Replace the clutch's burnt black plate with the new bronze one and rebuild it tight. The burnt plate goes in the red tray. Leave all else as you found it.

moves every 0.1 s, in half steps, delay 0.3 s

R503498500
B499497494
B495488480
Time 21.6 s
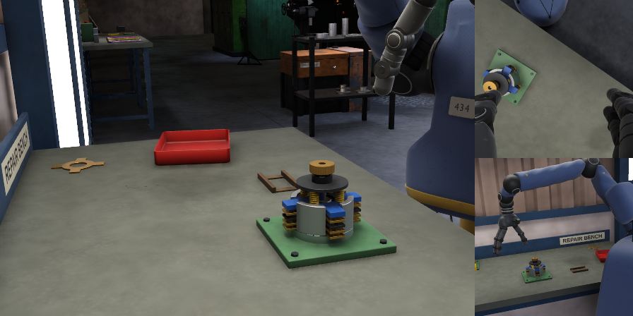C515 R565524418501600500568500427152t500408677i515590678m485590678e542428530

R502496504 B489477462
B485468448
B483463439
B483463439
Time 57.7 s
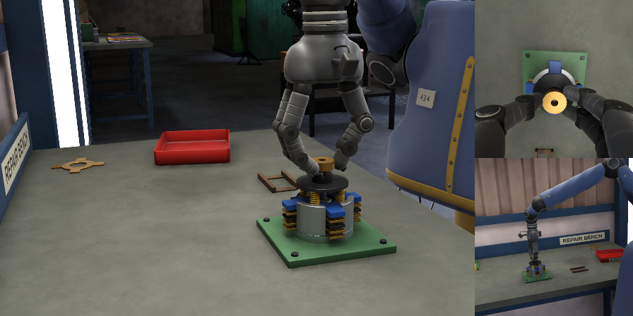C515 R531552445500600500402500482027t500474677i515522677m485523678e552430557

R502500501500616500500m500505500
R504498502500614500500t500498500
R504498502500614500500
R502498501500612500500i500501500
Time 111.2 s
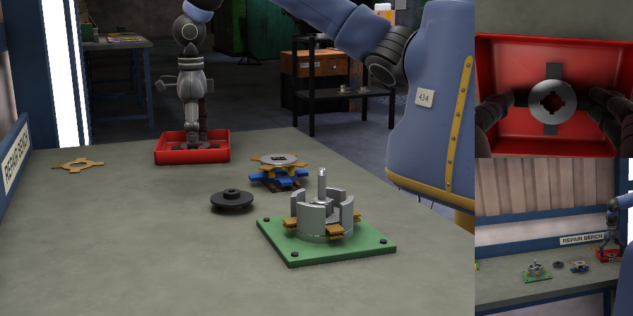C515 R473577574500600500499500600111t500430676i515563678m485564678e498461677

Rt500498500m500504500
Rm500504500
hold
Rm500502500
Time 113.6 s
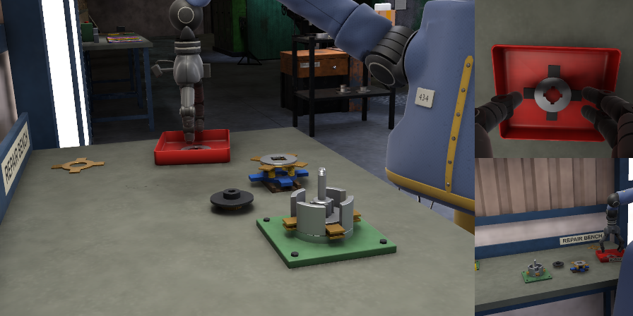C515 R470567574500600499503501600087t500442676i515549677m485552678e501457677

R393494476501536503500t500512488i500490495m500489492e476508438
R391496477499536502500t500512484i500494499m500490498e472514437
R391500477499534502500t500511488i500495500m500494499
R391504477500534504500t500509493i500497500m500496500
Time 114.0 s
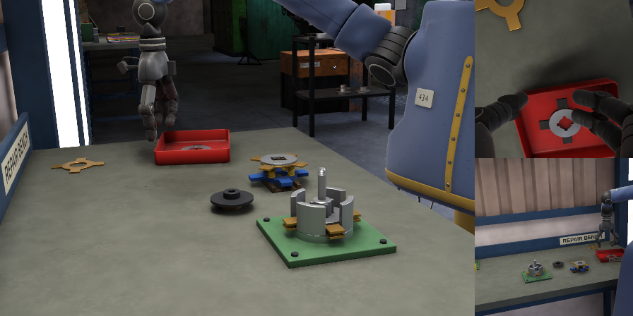C515 R447565569501600500527500596055t500455673i515531661m485533661e496458664

R395508476500534504500t500507498
R411516481501530503500t500505500
R428524486501524503500t500505500
R458530491500514504500t500503500
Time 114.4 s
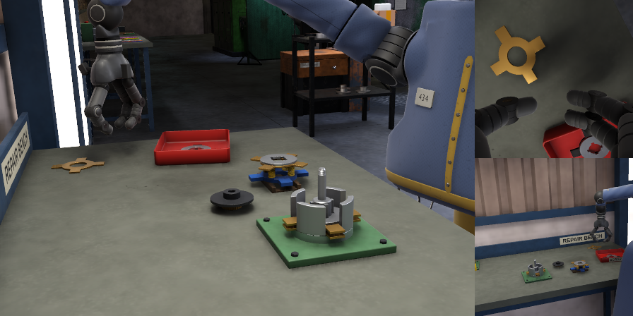C515 R424566564501600500550500587035t500468658i515525660m485525660e489462649

R486528497e487520488
R502514501
R504502500499500502500
hold
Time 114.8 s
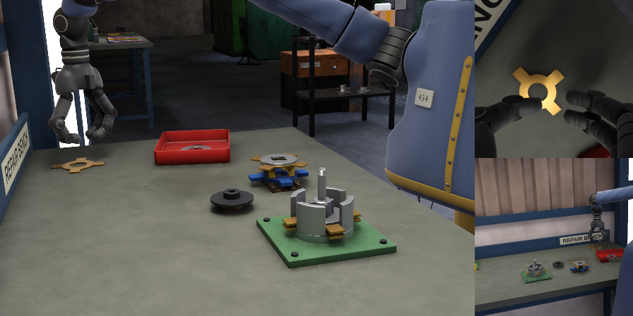C515 R410572561501600500562500578029t500473658i515525660m485525660e486467642

hold
R506506496
R509518493
R509532493
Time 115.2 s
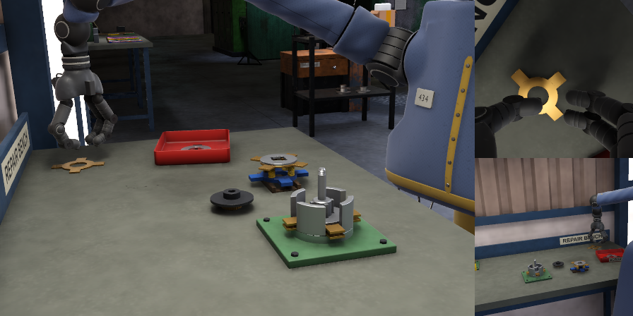C515 R411573561500600500562500578029t500474658i515525660m485525660e486468642

R508540497
R505536498
R503522499
R503508499
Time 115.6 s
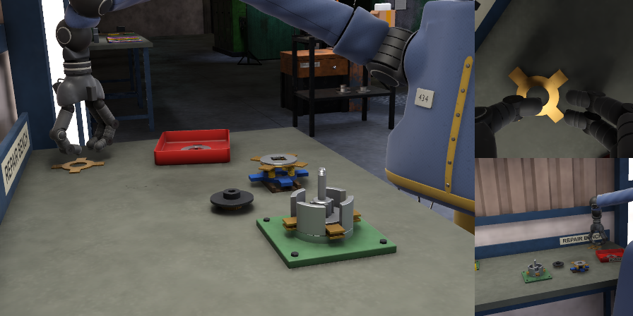C515 R412579560500600500562500578029t500474658i515525660m485525660e484471643

hold
hold
hold
Rt500504500i500495500m500496500
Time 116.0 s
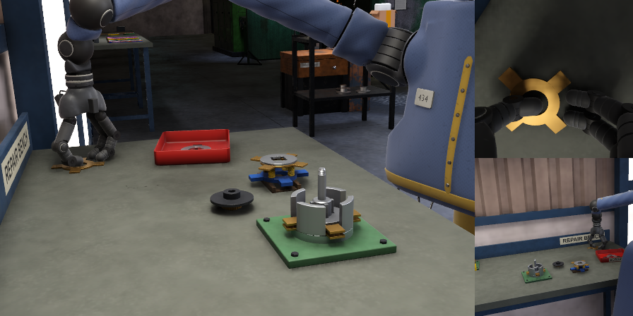C515 R412583560500600500562500578028t500474658i515524660m485524660e483472643

hold
Rt500504500m500496500
Rt500503501i500496501m500496501
Rt500503501i500496501m500496501
Rt500503500i500496500m500496500
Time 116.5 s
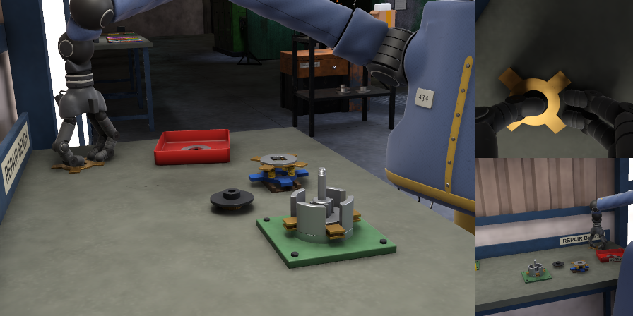C515 R412583560500600500562500578022t500477658i515521660m485521659e483473643

Rt500504500i500495500m500495500
Rt500504500i500495500m500495500
Rt500501500i500499500m500499500
Rt500502498i500498499m500499499
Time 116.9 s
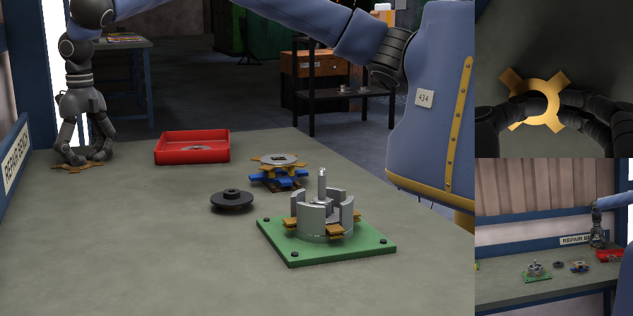C515 R412583560500600500562500578013t500481658i515516660m485516660e483473643

Rt500505496i500496497m500496497
Rt500507496i500494497m500494497
hold
Rt500508496i500493497m500493497
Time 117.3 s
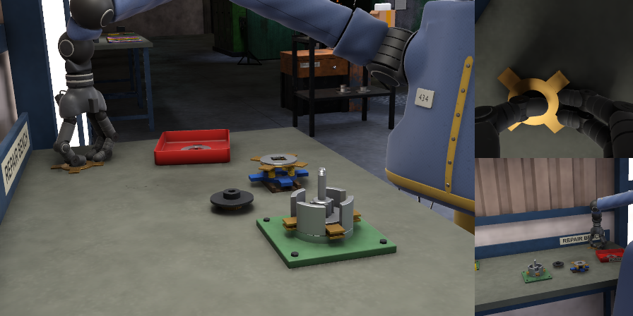C515 R412583560500600500562500578012t500481658i515515660m485516660e483473643

R503496499
R503488499
R503474499
R503462499
R510444497
R523424492
R544416483e523458497
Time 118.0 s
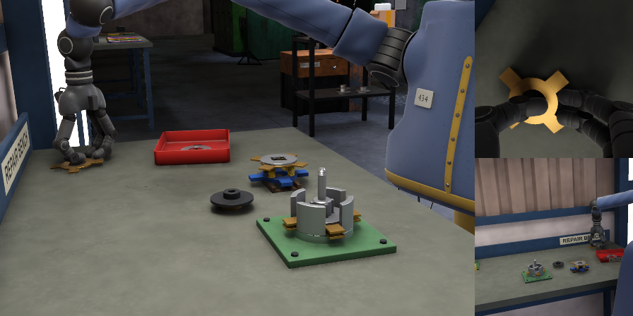C515 R412579560500600500562500578012t500480660i515514660m485515659e484471643

R569424474e525456502
R589440467500498500500
R600454461t500509494i500495498m500495498
R605466461501498498500
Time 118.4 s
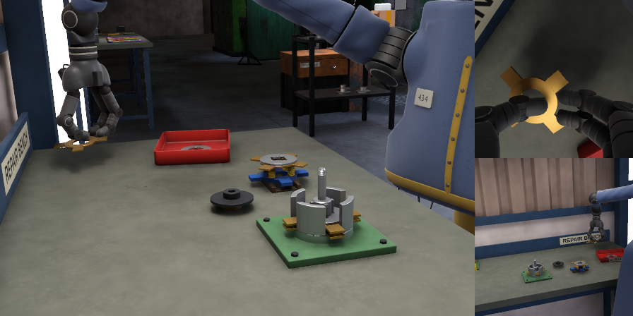C515 R420564557499600500562501578012t500480660i515514660m485514659e489462644

R608476458501498498500
R609482456e520470498
R610486459499496497500e530458491
R612488459e523468490
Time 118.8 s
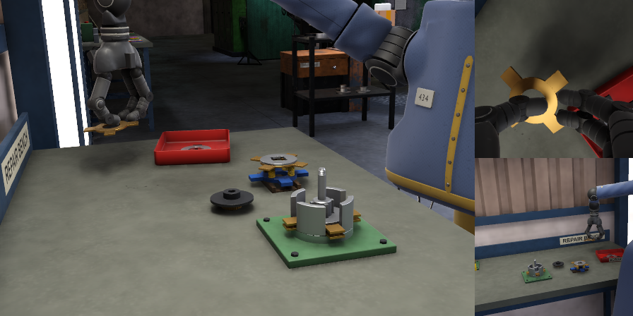C515 R441557549499600500561500579012t500480660i515514660m485515659e493456647

R613494458e510486491
R609496456498498499500
R609498456
R611498457499496497500
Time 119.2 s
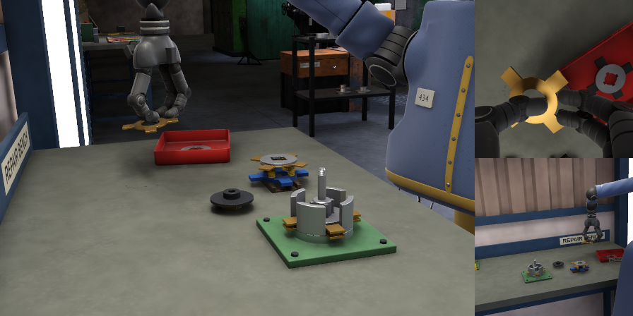C515 R464555541499600500560500580012t500480660i515514660m485515659e498449645

R611500457e504494474
R611500457e506492470
R611500457498498499500e503492467
R611502457498496499500e501496461
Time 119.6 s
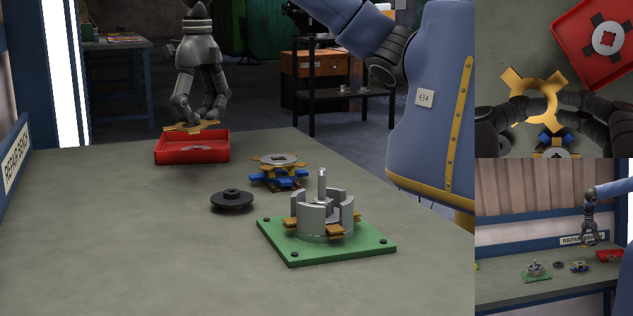C515 R486556533499600500558500582012t500480660i515514660m485515659e500447640

R611504457e501496455
R605508461e501500455
R592510464499498497500e500500457
R567514474
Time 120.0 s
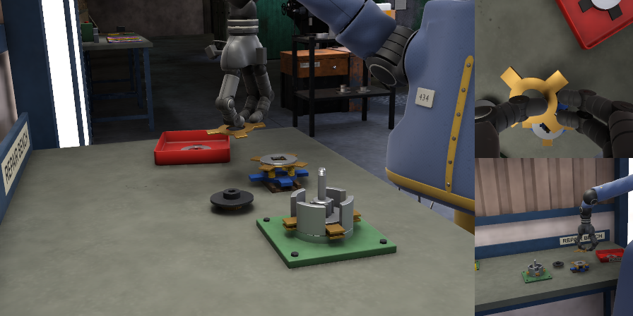C515 R506556525499600500556501583012t500480660i515514660m485515659e501444634

R538518486t500510493i500496498
R518516494
hold
hold
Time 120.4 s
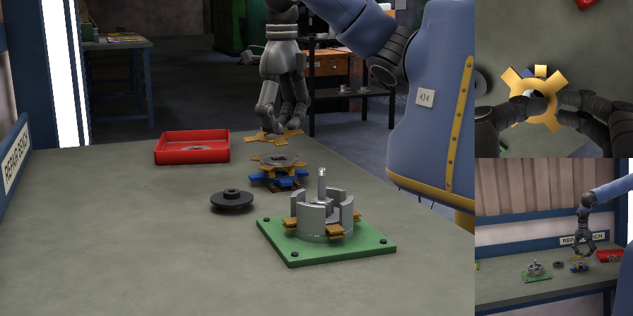C515 R522560519499600500556500583012t500480660i515514660m485515659e502444624

R503496497
hold
hold
R502506501500498500500
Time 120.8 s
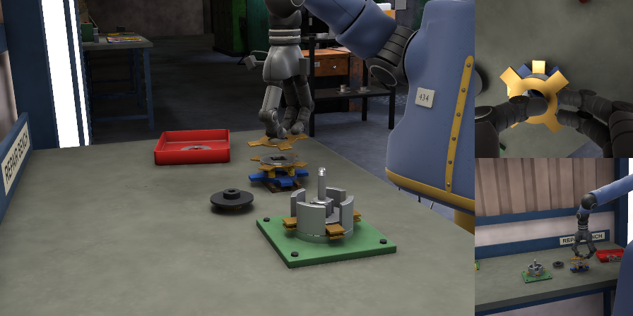C515 R523561519500600500556500583012t500481659i515514660m485515660e501445624

R502516501
R502524501
R504528500499498502500
R504524500m500496498
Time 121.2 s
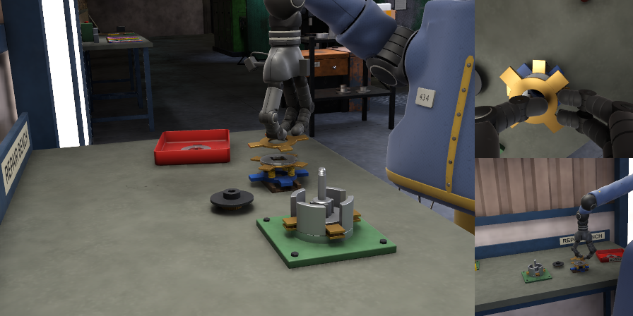C515 R523562519500600500555500584012t500481659i515514660m485515660e501445623

R503516499
R503512499
R503510499
R503506499
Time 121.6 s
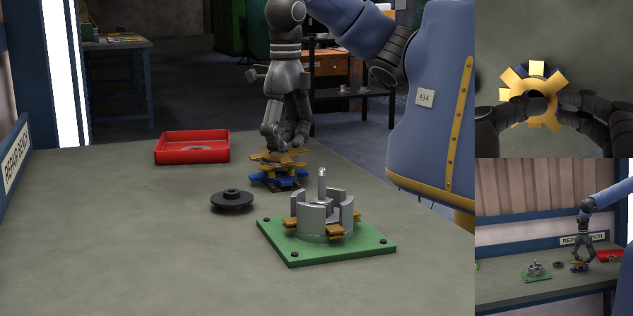C515 R523568519500600500554500584012t500481659i515515660m485515660e498448622

hold
hold
hold
Rt500505497i500497499m500497499
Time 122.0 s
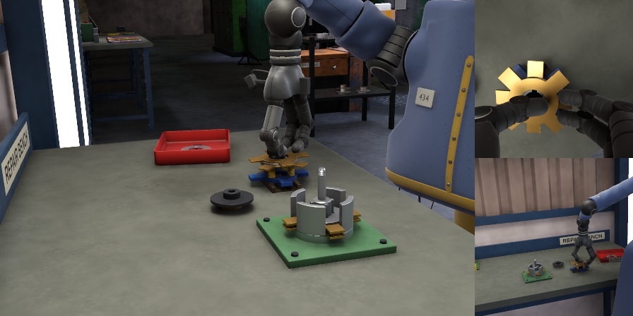C515 R523570519500600500554501584012t500481659i515515660m485516660e497449621

Rt500500499i500499500m500499500
Rt500498500i500502500m500502500
Rt500497500i500503500m500503500
Rt500496500i500506500m500505500
Rt500494500i500508500m500508500
Rm500506500
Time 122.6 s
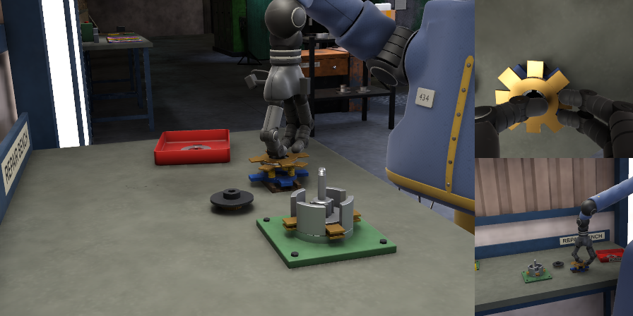C515 R523570519500600500554501584013t500480658i515516660m485516660e497450621

hold
hold
hold
R503490499
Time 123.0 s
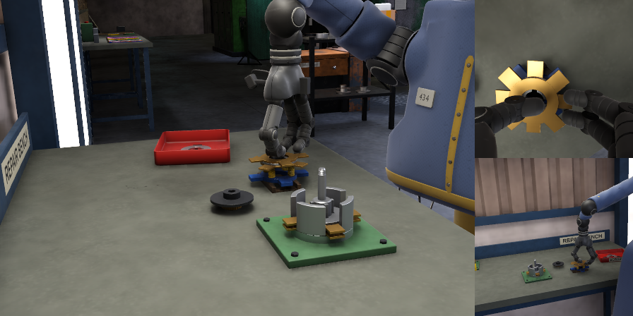C515 R523570519500600499554501584027t500474658i515524660m485524660e497450621

R503476499e510488506
R496464509500502500500
R482458527
R463464552500506500500
R444474574500508500500e498502590
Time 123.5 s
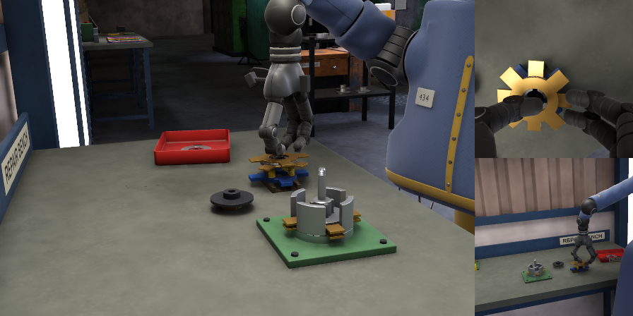C515 R523567519500600500554501584028t500474658i515524660m485524660e499447623

R436482588502508501500e498508599
R434488592502508501500e498514599
R435494590502510501500e499520597
R433496589502510501500e501522593
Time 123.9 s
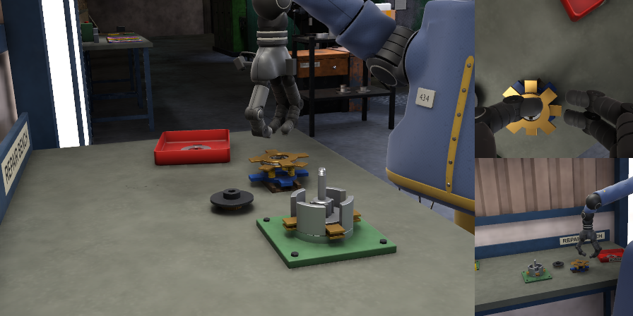C515 R513561531500600499558501582028t500474658i515524660m485524660e499447641

R432500591502510501500e501524591
R432500591502508501500e505526588
R432504591502508501500e504530584
R435510590502510501500e504534580
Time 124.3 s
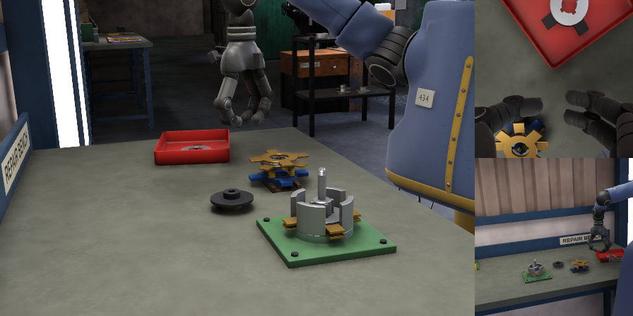C515 R501560548500600499563501578028t500474658i515524660m485524660e499450657

R440518583502510501500e503534571
R447530571503506503500
R462536549503504503500
R485536522
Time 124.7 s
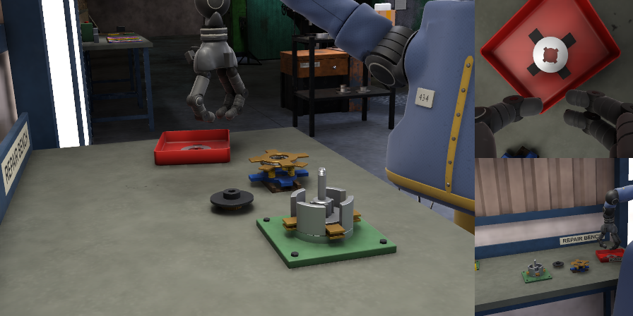C515 R486561567501600499568500574028t500474658i515524660m485524660e501456676

R498526504
hold
hold
hold
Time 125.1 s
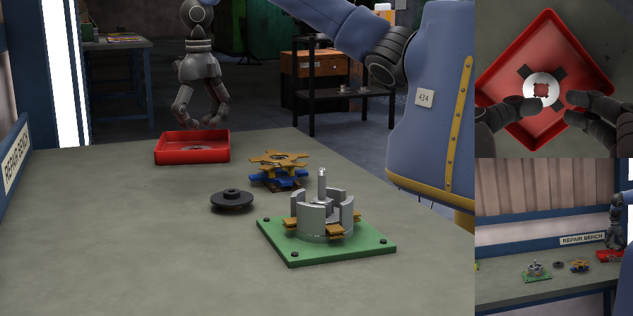C515 R478570578500600500570500571028t500474658i515524660m485524660e499463684

R503508499500502500500
R503522499
R503536499
R503540499e487520499
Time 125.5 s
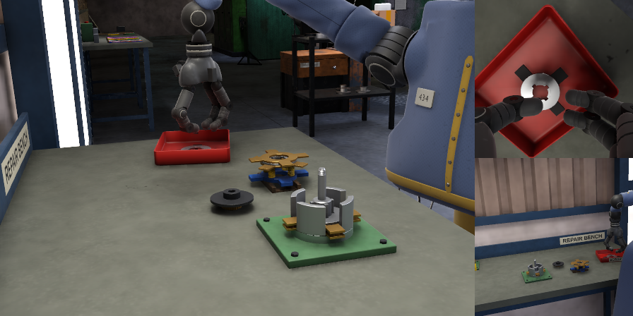C515 R478570578500600500570500571028t500474658i515524660m485524660e499464684

R504534500e491516501
R504522500
hold
hold
